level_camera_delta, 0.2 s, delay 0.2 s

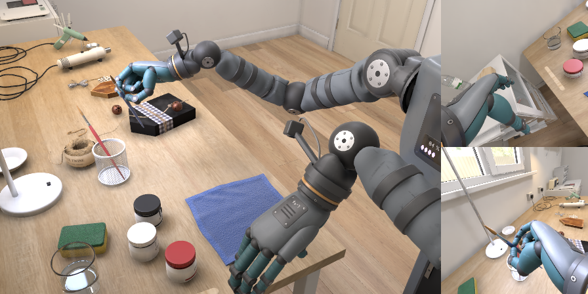R -227 470 840, -59 63 -50, -73 -15 67, 0, tips 18 36 106, 20 55 108, 7 44 66, -10 42 59, -22 40 54. L 72 505 398, 0 100 0, 88 0 47, 96, tips 15 12 123, 21 -106 124, 4 -106 125, -13 -107 122, -28 -104 102. Camera 1457, 0 58 81, 100 0 0

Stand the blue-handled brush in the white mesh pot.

R462477452485478523501t501504499i500495497m500500499r500501499l500501499 L500500500500500500500
